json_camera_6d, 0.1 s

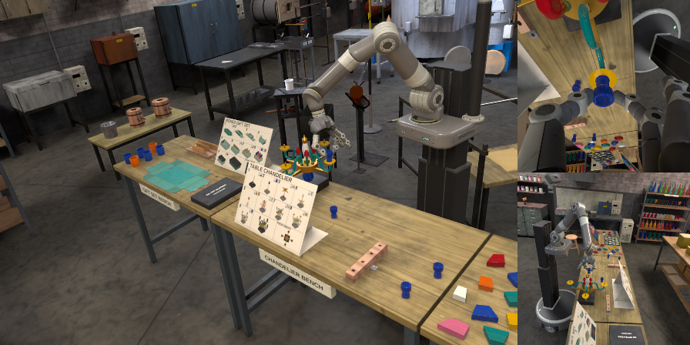R 333 -101 1957, 29 92 25, 88 -36 32, 25, tips 0 -26 175, 30 98 176, 0 23 178, -30 95 176. Base. Camera 1958, -14 -88 -46
{"arm": {"position": [0.333, -0.101, 1.957], "rotation": [-0.383, -0.124, 0.915, 0.876, -0.363, 0.317], "gripper": 0.025, "thumb": [0.000, -0.026, 0.175], "index": [0.030, 0.098, 0.176], "middle": [0.000, 0.023, 0.178], "ring": [-0.030, 0.095, 0.176]}, "base": [0.000, 0.000, 0.000]}

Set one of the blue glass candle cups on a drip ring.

{"arm": {"position": [0.332, -0.100, 1.957], "rotation": [-0.384, -0.124, 0.915, 0.876, -0.363, 0.318], "gripper": 0.011, "thumb": [0.000, -0.009, 0.169], "index": [0.030, 0.098, 0.175], "middle": [0.000, -0.006, 0.166], "ring": [-0.030, 0.096, 0.176]}, "base": [0.000, 0.000, 0.000]}
